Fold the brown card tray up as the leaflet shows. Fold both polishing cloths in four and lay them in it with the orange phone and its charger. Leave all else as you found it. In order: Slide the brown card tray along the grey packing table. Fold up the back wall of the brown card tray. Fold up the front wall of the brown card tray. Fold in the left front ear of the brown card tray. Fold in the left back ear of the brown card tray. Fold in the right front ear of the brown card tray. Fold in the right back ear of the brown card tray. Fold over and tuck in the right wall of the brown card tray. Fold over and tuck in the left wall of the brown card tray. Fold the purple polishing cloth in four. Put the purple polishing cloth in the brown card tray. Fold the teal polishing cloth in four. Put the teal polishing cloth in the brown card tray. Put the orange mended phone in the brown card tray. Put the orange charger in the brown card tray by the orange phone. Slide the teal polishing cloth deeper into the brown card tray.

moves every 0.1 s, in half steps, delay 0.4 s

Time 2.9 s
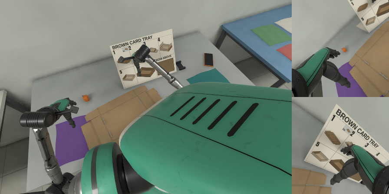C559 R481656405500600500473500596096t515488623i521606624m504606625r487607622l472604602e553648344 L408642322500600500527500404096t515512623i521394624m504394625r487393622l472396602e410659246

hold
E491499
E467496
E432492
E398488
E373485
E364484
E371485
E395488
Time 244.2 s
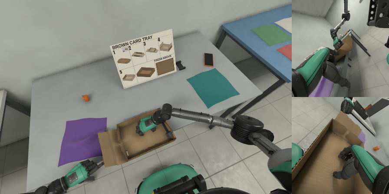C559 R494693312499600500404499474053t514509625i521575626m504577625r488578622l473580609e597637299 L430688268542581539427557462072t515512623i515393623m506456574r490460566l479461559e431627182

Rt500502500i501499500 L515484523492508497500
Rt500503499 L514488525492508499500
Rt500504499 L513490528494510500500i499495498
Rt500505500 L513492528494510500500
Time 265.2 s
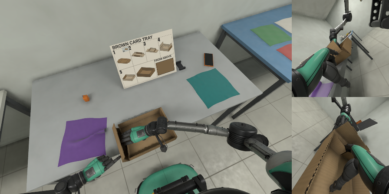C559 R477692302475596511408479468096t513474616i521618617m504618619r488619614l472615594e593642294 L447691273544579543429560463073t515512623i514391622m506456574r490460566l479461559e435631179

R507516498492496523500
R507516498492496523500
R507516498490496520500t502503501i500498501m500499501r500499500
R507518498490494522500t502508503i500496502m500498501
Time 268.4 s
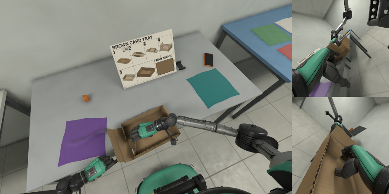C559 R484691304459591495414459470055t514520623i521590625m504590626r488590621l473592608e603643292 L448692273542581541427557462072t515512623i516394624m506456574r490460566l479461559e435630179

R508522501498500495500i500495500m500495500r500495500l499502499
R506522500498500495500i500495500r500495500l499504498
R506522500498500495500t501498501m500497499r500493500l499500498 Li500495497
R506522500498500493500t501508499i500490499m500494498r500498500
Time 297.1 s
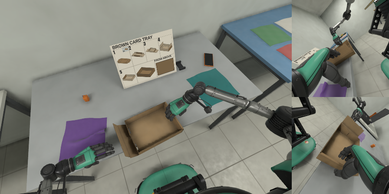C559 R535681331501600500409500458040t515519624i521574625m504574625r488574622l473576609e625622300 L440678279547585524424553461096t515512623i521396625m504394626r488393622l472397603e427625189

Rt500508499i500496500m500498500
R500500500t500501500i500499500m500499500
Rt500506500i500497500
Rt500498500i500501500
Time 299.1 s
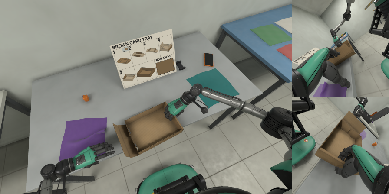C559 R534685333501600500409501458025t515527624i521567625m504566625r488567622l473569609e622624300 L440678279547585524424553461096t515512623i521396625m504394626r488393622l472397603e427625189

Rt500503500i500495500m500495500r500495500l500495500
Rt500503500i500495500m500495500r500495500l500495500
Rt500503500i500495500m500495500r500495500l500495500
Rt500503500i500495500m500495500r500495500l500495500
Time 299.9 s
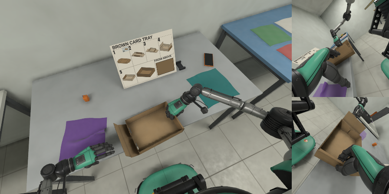C559 R534685333501600500409500458009t515532624i521557625m504556626r488556622l473558609e622624300 L440678279547585524424553461096t515512623i521396625m504394626r488393622l472397603e427625189

Rt502524491i499491495m500493497r500497499l500499500
Rt503530488i499488494m501492497r501497499l500499499
Ri499487494r501496498l501498499
Rt502526489i499485494m501492496l500499500
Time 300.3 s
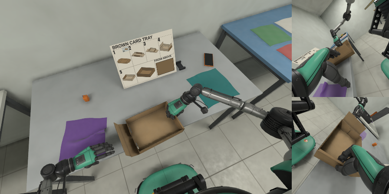C559 R534685333501600500409501458007t515532625i521553626m504554625r487554622l472553609e622624300 L440678279547585524424553461096t515512623i521396625m504394626r488393622l472397603e427625189

Rr500497499
hold
Rr500498499l500499500
hold
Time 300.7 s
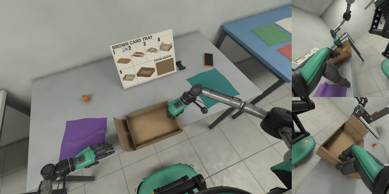C559 R534685333501600500409500458004t516535624i521554625m505553625r488553621l473551609e622624300 L440678279547585524424553461096t515512623i521396625m504394626r488393622l472397603e427625189

hold
hold
hold
hold
hold
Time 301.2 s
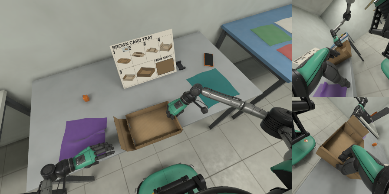C559 R534685333501600500409500458004t516535624i520554625m505553625r487552621l473551609e622624300 L440678279547585524424553461096t515512623i521396625m504394626r488393622l472397603e427625189

hold
hold
hold
Rt500526489l501499499
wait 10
Rm500492496l500501500
hold
hold
hold
hold
hold
hold
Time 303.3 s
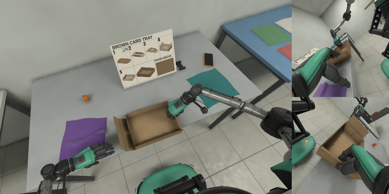C559 R534685333501600500409500458004t516535624i520554625m504553625r487552621l473552609e622624300 L440678279547585524424553461096t515512623i521396625m504394626r488393622l472397603e427625189

hold
hold
Rt499525489
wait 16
R498498506 L500498513500502500500t500496501i500501500m500501499r500501500l500501501
R498498512t501535482i499479490m501488494r501497499 L498498529500504500500t500488502i500507501m500506500r500507500l500506503
R496500516t502538479i499477488m501487493r501496499 L497498542500506500500t500484502i500511501m500512500r500512500l500509505
R495500519t503540478i498476488m501486493l500499500 L497498548499506502500t500491500i500507499m500513500r500511500
R494500521m500485492 L497498554499506502500t500496500i500504498m500511500r500510500l500503501
R494498523502500501500t502540478i498476488r500495498 L497496559499508502500t500498500i500499499m500505500r500504500l500503501
R494498523i497477489 L499496561499508502500i500499500m499500500r500504500
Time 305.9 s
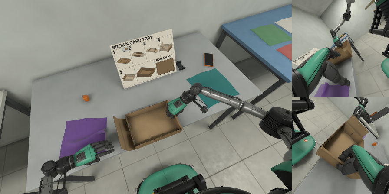C559 R534685335501600500409500458004t516536624i521554625m505553625r488553621l473552609e621625301 L440678284548585523424553463085t515502625i521404627m504400625r488400622l472402606e428628194

R494498523l501499500e483494511 L499496561499508502500t500492500i500503500m500501500
R494500523e481492512 L497498561499508502500t500499500i500502500
R494500523500500500500 L496496558499506502500t500497500
R494500521 L496496556501506503500t500503500i500501500
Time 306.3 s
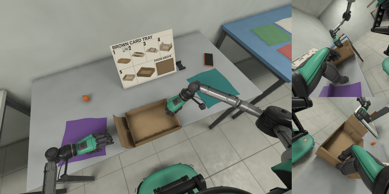C559 R532685339500600500409500458003t516535624i521554625m506553625r487552621l473551609e618625302 L440677295548585520421552467074t515497625i521407626m504410625r488409622l473411609e430632208

R495498519 L498496551501506503500
R496498518 L499496544500506500500
R497498514i498477487r501495498l499499499 L499498536499504502500
R497500508 L501498522499502502500
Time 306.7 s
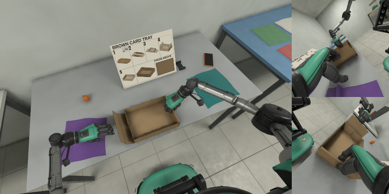C559 R531685344500600500410500457003t516535624i521553626m506553625r487552621l474551609e614624304 L439677307549586517420552471069t515494625i521409626m504411625r488410622l473411609e432632224

hold
hold
L498498499
Ri498477488l501500500
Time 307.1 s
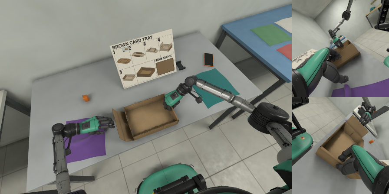C559 R530685347500600500410500457003t516535624i521553625m506552625r487551621l473550608e611624305 L439676315549586516418551473070t515496625i521410625m504411625r488410622l473411609e435629236

hold
hold
hold
L501498498
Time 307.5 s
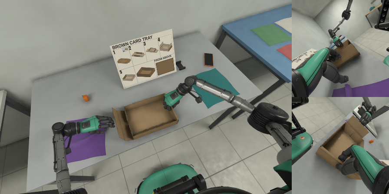C559 R530685347500600500410500457003t516535624i521553625m506552625r487551621l473550608e611624305 L439676315549586516418551473070t515496625i521410625m504411625r488410622l473411609e435629236

L502496494
hold
hold
hold
Rt502539479i498478489 L509498503t500501500r500502500l500499500
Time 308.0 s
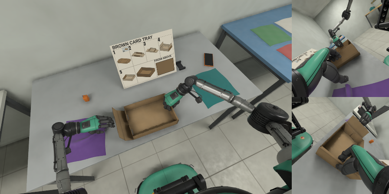C559 R530685347500600500410500457003t516535624i521553625m506552625r487551621l473551608e611624305 L439676314549586516418551473070t515496625i521410625m504411625r488410622l473411609e435629235

Rt501536482i498480490m499487493 L519498505t500493500i500504500m500502500
Rt500534484i498482491m499488493r501496498 L523496506t500499500i500502500
Rt500532485i499482492m499489494 L521496506t500494500i500504500m500502500
Rt499531487i498484493m500490495r501497499l500501500 L521496508t500502500i501500500
Rt499530487m501491496 L521498508
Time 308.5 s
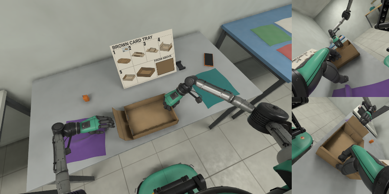C559 R530685347500600500410500457004t516535624i521553625m506552625r487551621l473551608e611624305 L441676315549586516418551473069t515495625i521411625m504411625r488412622l473411609e435630234

Rt501529487i501483492 L523498508i500499500
Rt500529487i497485493 L523496508t500498500i500502500m500503500r500502500l500502500e498502495
L521494508m500501500r500503500
Rt499529488i497486494 L517492506501500498500t501488500i500507500m500503500l500502500
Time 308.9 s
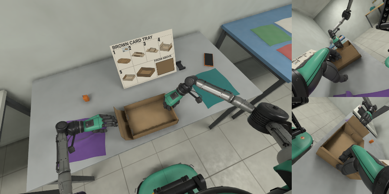C559 R531685347500600500410500457004t515535624i521554625m504553625r488552622l473551608e611624305 L444675316549586516418551473064t515492625i521414625m504413625r488412622l473411609e436631233

Rt500528488i500484493 L515492506t501477497i499512499m500506499
L516494504t501476496i499513499m500508499
Ri497486494 L518494504t499508500i500495500m500498500
L518494504501500498500
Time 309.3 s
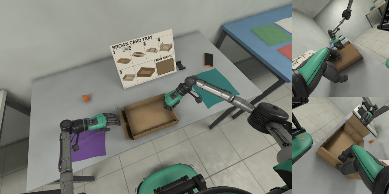C559 R530685347500600500410500457004t515534624i519554625m504553626r488551622l473551608e611624305 L449674318549586515418551473061t515491625i521415625m504415625r488414622l473413609e436632233

L517494506m500493501
L517494506t500504500i500501500m500499501r500503500l500502500
Ri499485493m501491495 L519494507501500498500t500501500i500501500m500500501r500502500
L519496505
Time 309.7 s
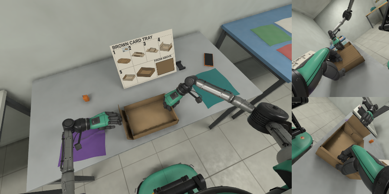C559 R530685347500600500409500457004t516534624i522554626m504552625r488551622l473551608e611624305 L452673319550585516419552474043t515478624i521422625m504419625r488415622l473413609e436633232

L521496506
L521498506501500498500m500499500
L521498508
L521498508m500499499
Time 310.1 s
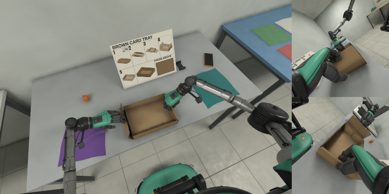C559 R530685347500600500410500457004t515534624i522554625m504552625r488551622l473551608e611624305 L456672320551585516420553474056t515489624i521418625m504417626r488417622l473415609e437634232

L519500505
L518504504
L518506504m500501500
L517506506
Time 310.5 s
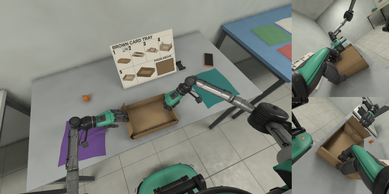C559 R530685347500600500410500457004t516534624i522554625m505552625r488551622l473551608e611624305 L460671322552584516420554474057t515489625i521418625m504417626r488417622l473415609e438635232

L518508504
L515506506
L509504503
L504502501
